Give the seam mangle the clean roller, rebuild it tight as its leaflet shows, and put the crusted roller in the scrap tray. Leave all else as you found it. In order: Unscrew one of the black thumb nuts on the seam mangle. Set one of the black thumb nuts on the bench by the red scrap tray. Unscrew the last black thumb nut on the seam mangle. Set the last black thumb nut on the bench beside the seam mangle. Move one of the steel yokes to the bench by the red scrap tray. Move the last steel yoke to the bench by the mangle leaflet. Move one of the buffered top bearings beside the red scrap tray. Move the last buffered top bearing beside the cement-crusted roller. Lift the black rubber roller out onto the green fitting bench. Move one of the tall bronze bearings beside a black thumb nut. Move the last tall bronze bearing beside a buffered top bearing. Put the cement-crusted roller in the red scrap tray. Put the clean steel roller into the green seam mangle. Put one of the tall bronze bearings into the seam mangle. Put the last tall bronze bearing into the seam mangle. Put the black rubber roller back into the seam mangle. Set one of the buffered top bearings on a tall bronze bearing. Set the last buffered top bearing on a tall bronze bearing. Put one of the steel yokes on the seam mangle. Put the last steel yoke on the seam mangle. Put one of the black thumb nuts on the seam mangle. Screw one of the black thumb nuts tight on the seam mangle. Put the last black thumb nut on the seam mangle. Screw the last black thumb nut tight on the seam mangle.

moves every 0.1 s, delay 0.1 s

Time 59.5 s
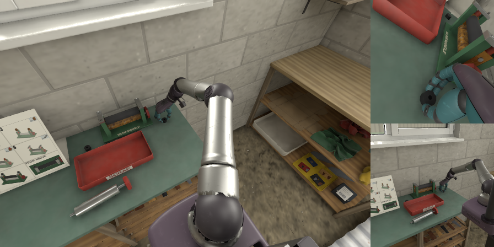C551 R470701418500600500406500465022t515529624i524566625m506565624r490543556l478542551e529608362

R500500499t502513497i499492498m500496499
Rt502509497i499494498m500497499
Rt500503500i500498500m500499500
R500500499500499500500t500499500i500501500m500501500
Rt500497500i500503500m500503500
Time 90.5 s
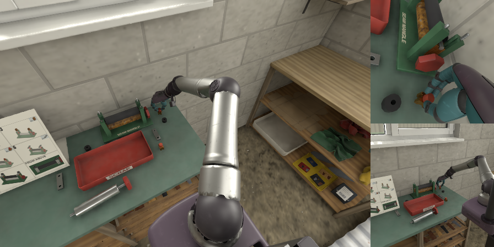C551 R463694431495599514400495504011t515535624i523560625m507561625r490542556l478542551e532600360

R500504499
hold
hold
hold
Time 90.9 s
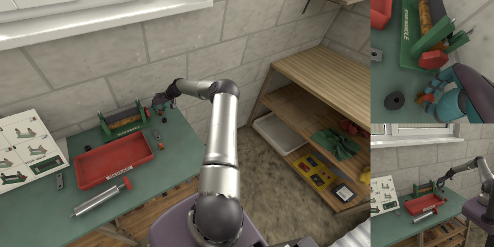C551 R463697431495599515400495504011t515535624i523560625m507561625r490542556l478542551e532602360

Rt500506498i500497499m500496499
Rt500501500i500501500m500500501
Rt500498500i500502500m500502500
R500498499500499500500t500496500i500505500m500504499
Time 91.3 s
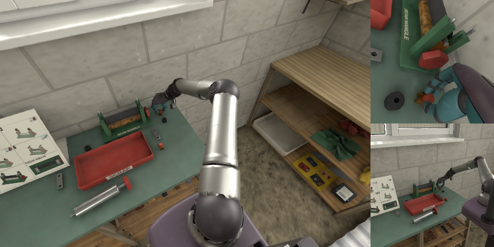C551 R463697431495599514400495504013t515533624i524560625m507562626r490542556l478542551e532602360

R500490499500500500500t500489500i500511500m500511499r500499502l500499501
R500478499t500478500i500520500m500521499l501497503
R500466499t500482500m500517500r500499506l501498505
R501458499l500499503
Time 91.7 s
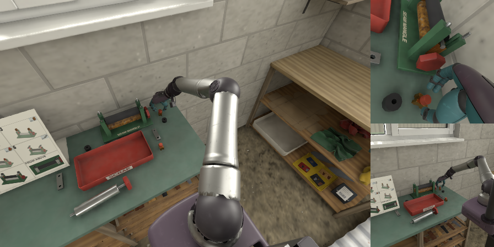C551 R463693431495599514400495504043t515518624i524576625m507577625r490541558l478540553e532600360

R500454499l500500502
R500452499r500500502l500500502
R496453497r500500502
R491454494499502500500r500500502
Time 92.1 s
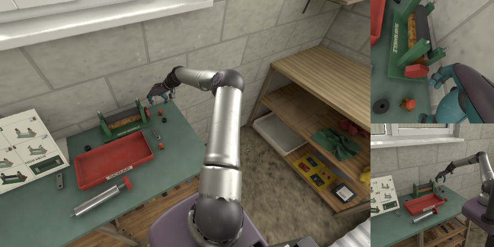C551 R463678431495599515400495504056t515511624i524582625m507583625r490540563l478539556e533591357

R481460489498510498500r500500502l501500502
R470466485496520496500r500500502
R456476479494529494500
R445483474492536492500l500500501
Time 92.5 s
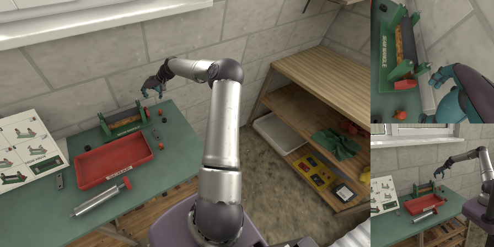C551 R456665428500599512402498518056t515511624i524582625m507583625r490540565l479539559e528580352

R438488470491540492500
R436490469491541493500
R436490470491541495500
R438491471491540496500
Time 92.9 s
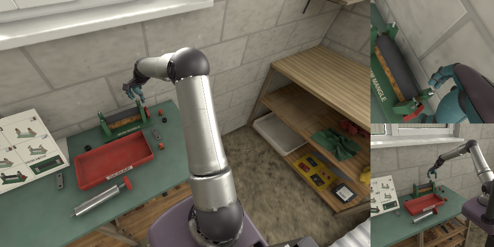C551 R437662417511599498420510559056t515511624i524582625m507583625r490540566l479539559e503567342

R446495475492536497500
R457502479493529498500
R474511487495519499500
R487517493
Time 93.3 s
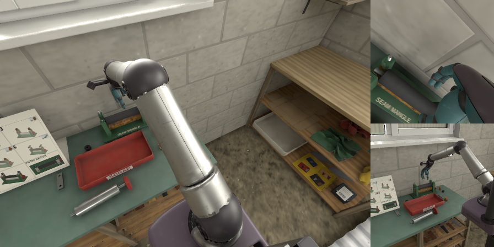C551 R419661409510598484449519583056t515511624i524582625m507583625r490540566l479539559e479567331

R496514497
hold
hold
hold
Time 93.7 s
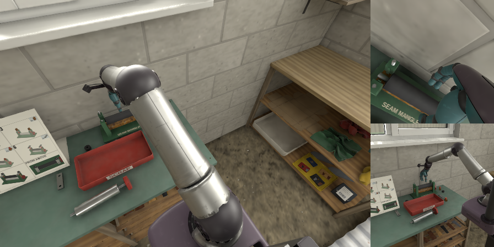C551 R417665408510598481453521586056t515511624i524582625m507583625r490540566l479539559e475570330

hold
hold
R502499500
R503499500
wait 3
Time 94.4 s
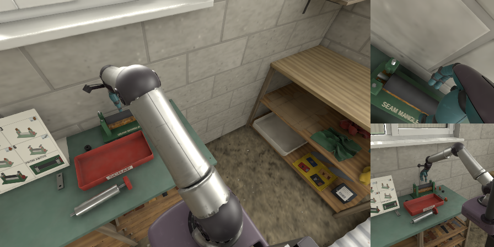C551 R417665408510598482453521586056t515511624i524582625m507583625r490540566l479539559e475570330

R502506500
R502515500
R502524500
R502529500
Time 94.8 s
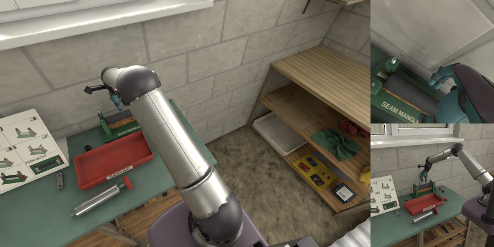C551 R417668408510598481453521586056t515511624i524582625m507583625r490540566l479539559e474571331

R502529500
R502528499
R502522499501500500500
R501516499
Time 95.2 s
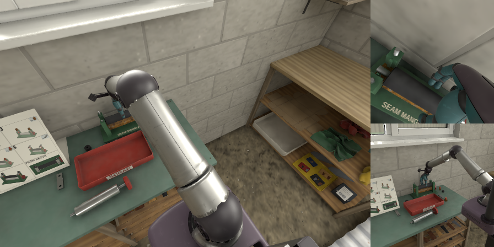C551 R417678408510598481453521586056t515511624i524582625m507583625r490540566l479539559e473576333

R501509500
hold
R501501500500500500500
hold
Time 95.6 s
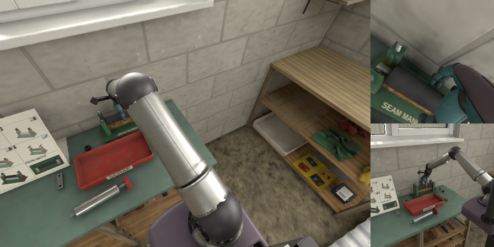C551 R417681408510598482453521586056t515511624i524582625m507583625r490540566l479539559e471578334

R502499499
hold
Rt500512500i500488500m499489500
hold
Rt500512500i500489500m500488500
Rt500501500i500501500m500501500
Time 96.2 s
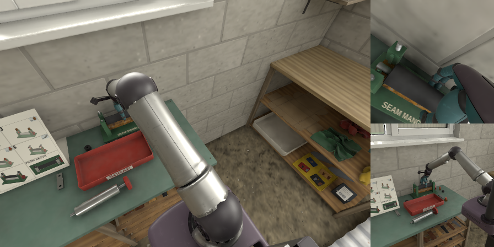C551 R417681408510598482453521586040t515519624i524574625m506575625r490540566l479539559e471578334

Rt501509498i499497499m500498499r500500498l500500498
Rt502518495i499492498m500494497r500500497
Rt502521495i499489498m500490497l501500497
Rt502522494i499486497m500487496r500500497
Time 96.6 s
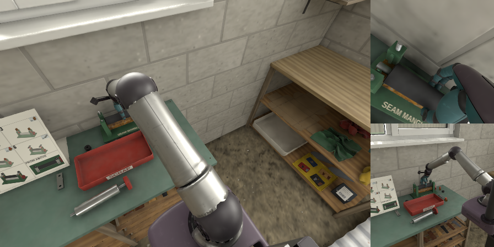C551 R417682408510598482453521586036t515523624i523574625m506574625r490541564l478539558e471578334

Ri499485497r500500497l501501498
R501498500t502523494l501501498
R501492500m499488497r500500497l500500498
R501483499l500500498
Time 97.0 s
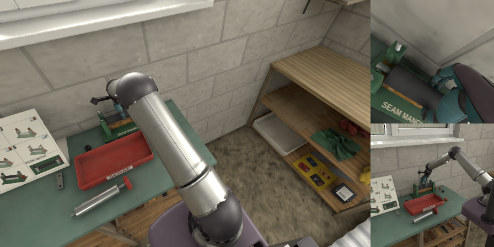C551 R417682408510598482453521586035t515523624i524572625m507573624r490540561l479540555e471578334

R501472500
R501463500r500501497l500501498
R502457500
R502455500
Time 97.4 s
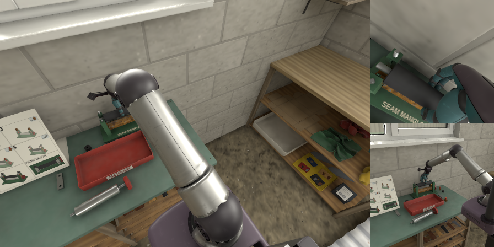C551 R417673408510598482453521586035t515523624i524572625m506572625r490541558l479540552e473574332

R506456498
R512460496500498500500i498487497r499501499l500501499
R523470492500492500500
R534483489500482500500
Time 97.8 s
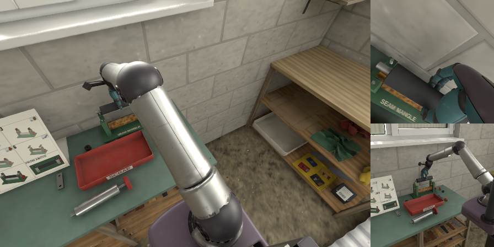C551 R419660407510598482452521585035t515523624i524572625m506572625r490542556l478541551e476568329

R546497485499473500500
R555510482499468500500
R561518479500466500500
R564521477500466501500
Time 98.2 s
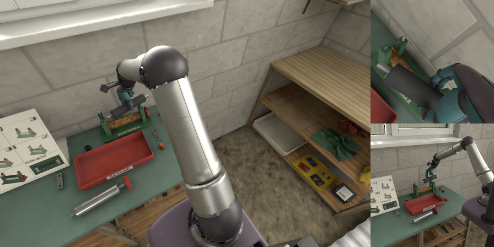C551 R435660403516598486429521567035t515523624i523572625m506572625r490542556l478542551e490560330

R565522477500466501500
R565522477500465501500
R565523477500465500500
R565523477499465500500
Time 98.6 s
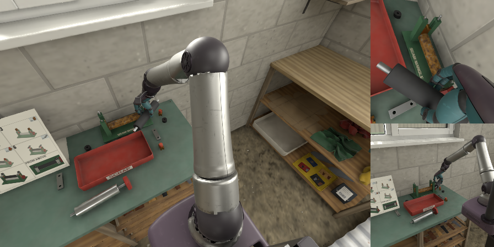C551 R456668396520598493408521534035t515523624i523572625m506572625r490542556l478542551e512558335

R564525477499465500500
R562527478499465500500
R554529481500469500500
R542531485500476501500
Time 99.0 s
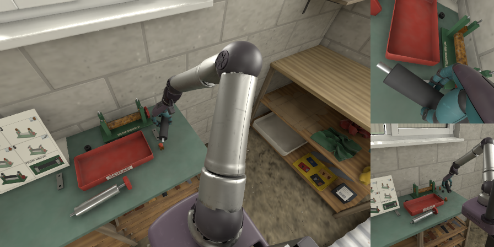C551 R477677389521598501402521495035t515523624i523572625m506572625r490542556l478542551e531562339

R528534489499485500500
R518537493499492500500
R510537496
R505535497t501524493r500501500
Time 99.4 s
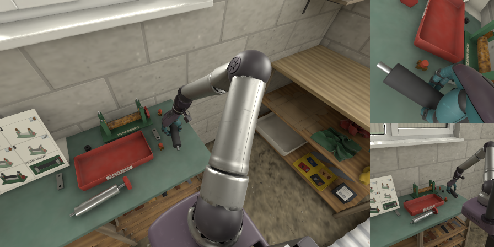C551 R487689386520598505405521478035t515523624i523572625m506572625r490542556l478542551e539569343

R502529498
R500521498
R500513499
hold
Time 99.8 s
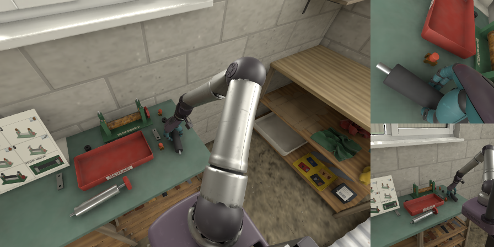C551 R488699385520598504405521477035t515523624i523572625m506573625r490543556l478542551e540576348

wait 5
R499498499
hold
hold
R499500499t501512498i500493499m500494499
Rt500499500i500499500m500499500
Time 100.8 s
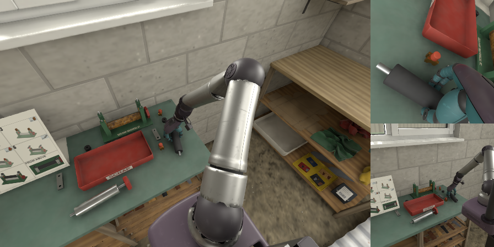C551 R487700385520598505405521477035t515522624i524572625m506573625r490543556l478542551e540577349

R500500499500499500500t500498500i500502500m500502500
R500498499t500497500i500504500m500504500
R500488499t500492500i500509500m500509500r500499502l500499501
R498477499501501500500t500492500i500507500m500506500r500499504l501497503
R493466499t500495500i500503500l501498505
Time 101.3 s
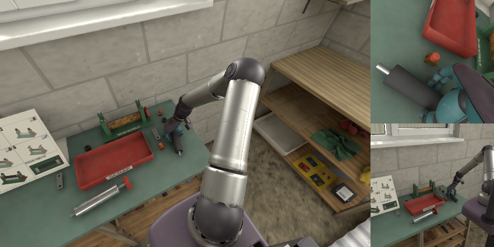C551 R487698385520598505405521477048t515516624i524579625m506579625r490542557l478541551e540577349

R484460500502499501500r500499506
R468461502504497504500r500499505l500500502
R452466504506494506500r500499505l500500502
R439472504508493508500r500500502
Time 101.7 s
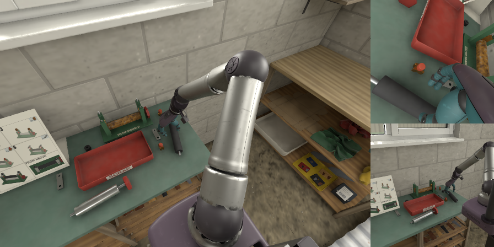C551 R480686386518598508405519476052t515513624i524580625m506580625r490541564l479539556e538569344

R432477505509493509500r500500502l500500502
R429479505509493509500
R428480505509493509500l501500502
R428480506509492509500
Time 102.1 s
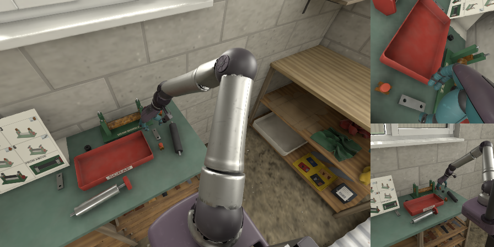C551 R457678389507598519406513470052t515513624i524580625m506580625r490540566l478539558e532568345

R428481506509492509500
R428480506509492510500
R428480505508493510500
R428480505508493510500
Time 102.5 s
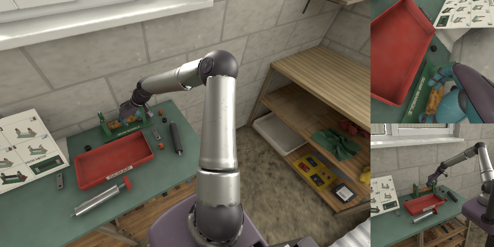C551 R432672391495596529408507462052t515513624i524580625m506580625r490540566l479539559e522571348

R429481506508493510500
R432482506508493510500
R437483506508493509500
R449485504506495508500
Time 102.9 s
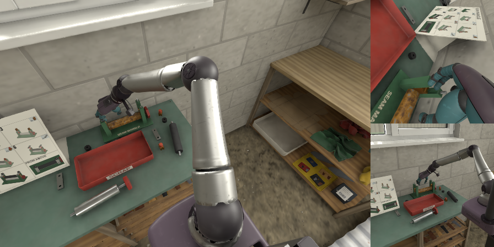C551 R408665394482592536411500455052t515513624i524580625m506580625r490540566l479539559e511577351

R463489503505496506500
R479493501
hold
hold
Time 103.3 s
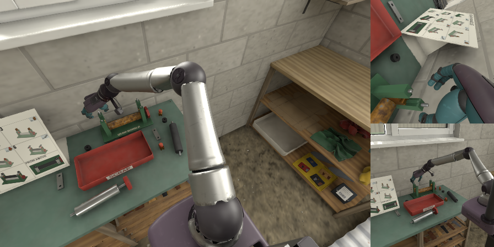C551 R395662395475588539413497451052t515513624i524580625m506580625r490540566l479539559e503582352

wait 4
R502499500
hold
hold
R502499499
hold
hold
hold
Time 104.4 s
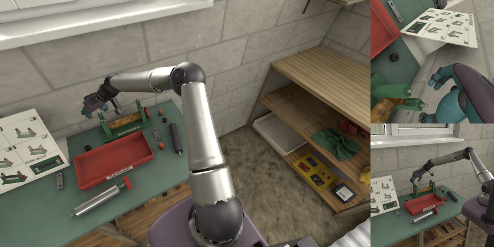C551 R395662395475588540413497451052t515513624i524580625m506580625r490540566l479539559e503582352

R501503500t500505500i500495500m500495500
R502507500
R502511499t500505500i500495500m500495500
R502512499t500504500i500495500m500495500
R502514499t500504500m500496500
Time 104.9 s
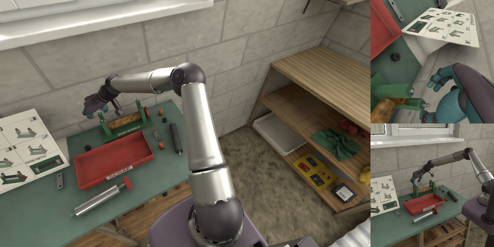C551 R396664395475588540413497451043t515517624i524575625m506576625r490540566l479539559e503583353

R501516499t500504500
R501522499t500505499i500497499m500497499r500500499
R501528499t500501500i500499500m500499500
R501531499t501507499i500496499m500496499l500500499
